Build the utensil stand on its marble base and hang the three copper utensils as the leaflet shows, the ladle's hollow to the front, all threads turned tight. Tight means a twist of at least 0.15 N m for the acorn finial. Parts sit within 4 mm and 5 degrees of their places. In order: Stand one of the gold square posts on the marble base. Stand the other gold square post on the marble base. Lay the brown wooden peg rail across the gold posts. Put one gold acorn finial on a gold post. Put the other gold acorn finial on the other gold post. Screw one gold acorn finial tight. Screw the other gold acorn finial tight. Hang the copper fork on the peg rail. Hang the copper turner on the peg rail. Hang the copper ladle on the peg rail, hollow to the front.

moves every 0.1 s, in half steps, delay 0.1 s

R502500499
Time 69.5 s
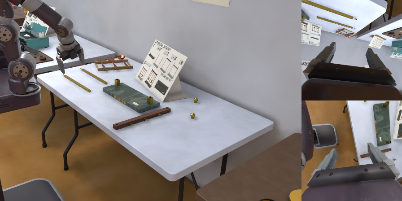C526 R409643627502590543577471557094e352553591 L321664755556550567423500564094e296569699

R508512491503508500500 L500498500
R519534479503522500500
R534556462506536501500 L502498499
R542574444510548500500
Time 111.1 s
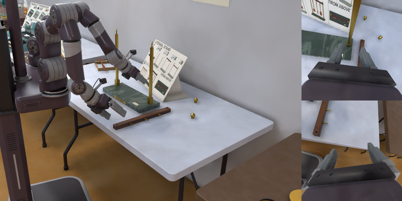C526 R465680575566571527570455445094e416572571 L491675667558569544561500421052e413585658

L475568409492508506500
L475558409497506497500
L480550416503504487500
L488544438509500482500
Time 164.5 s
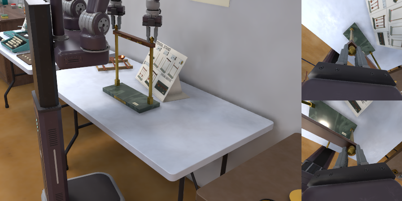C526 R503624682501600500598500482037e468523641 L452624747501600500597500478037e420514714

hold
R497500497500498500500 L499498498500496500500
R497498497500460500500 L497500497500458500500
R497498497501412502500 L497500497501412502500
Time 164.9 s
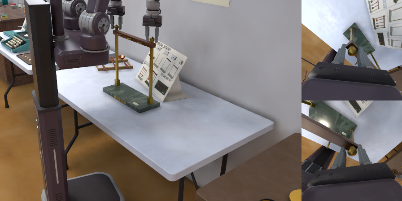C526 R503624682500600500600500493037e468523641 L452624747500600500599500489037e420514714

R499498498501384502500 L499500498501386502500
R500500497500380500500 L500498497500380500500
R500498497502378499500 L500498497500376500500
R497498497501378502500 L497498497501378502500
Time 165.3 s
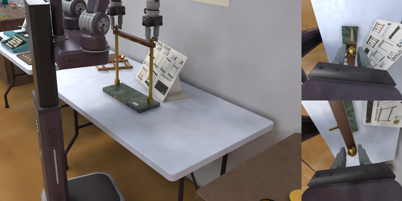C526 R503624682501600500571499570037e468523641 L452624747500600500574499568037e421514714

R497498497500376500500 L497498497501378502500
R499500498500378500500 L497498497500378500500
R499498498500378500500 L499498498500378500500
R499498498500378500500 L499498498500378500500
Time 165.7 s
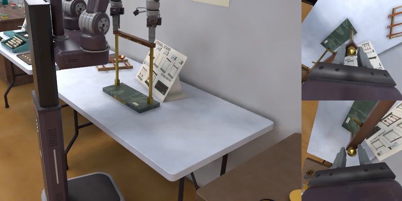C526 R503624682501600500489500599037e468523641 L452624747500600501493499600037e420514714

R499498496500380500500 L500500497500378500500
R499498496501380502500 L499498496500378500500
R497498497501378502500 L497498497501378502500
R499498498500378500500 L497498497501378502500
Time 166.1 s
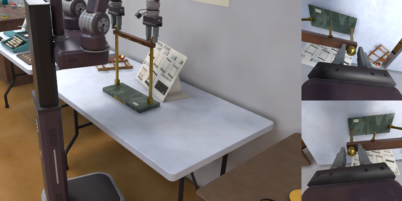C526 R503624682500600501423500564037e468523641 L452624747500600501425500567037e421514714

R499500498500376500500 L499498498500378500500
R499500498500378500500 L499498498500378500500
R497498497502380499500 L497498497500378500500
R499498496502380499500 L499498496502380499500
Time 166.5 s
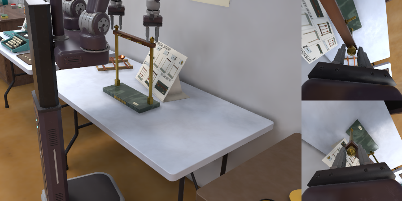C526 R503624682500600501405500469037e468523641 L452624747500600500404500473037e421514714

R499498496500378500500 L499498496502378499500
R499498498500380500500 L499498498500380500500
R499498498500392500500 L499498498500392500500
R499498498500412500483 L499498498500412500483
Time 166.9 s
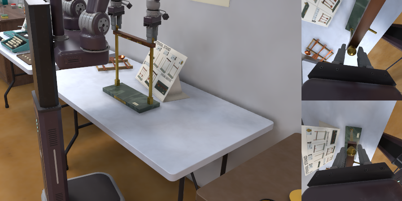C526 R503624682500600500461500408037e468523641 L452624747500600500458501409037e421514714

R499498498502444499500 L499498498500446500500
L499498498500478500492
R497498497500496500500
R499498496500504500493 L499498496503504500500
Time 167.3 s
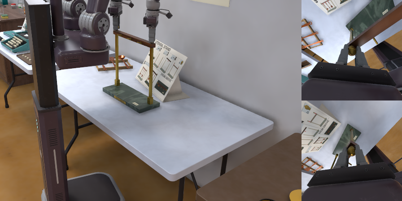C526 R503624682500600500485500401025e468523641 L452624747500600500481500402024e421514714

R500498497500540500504 L499498496502540499504
R499498498500588500500 L499498498500586500500
R497498497500614500500 L499498498500614500500
R497498497500620500500 L499498498500622500500
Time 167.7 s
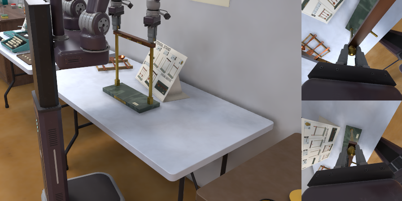C526 R503624682500600500437501422025e468523641 L452624747500600501435501424024e421514714

R497498497500622500500 L497498497500622500500
R497498497500622500500 L497498497500622500500
R499498498500622500500 L497498497500622500500
R499500498498622501500 L499498498500622500500
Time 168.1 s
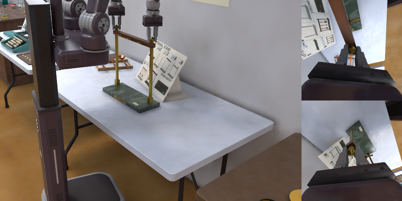C526 R503624682501600501400501499025e468523640 L452624747500600501400500503024e420514713

R499500498498622501500 L499498498500622500500
R497500497500622500500 L499498498500622500500
R497500497500622500500 L497498497500622500500
R497498497500622500500 L497498497500622500500
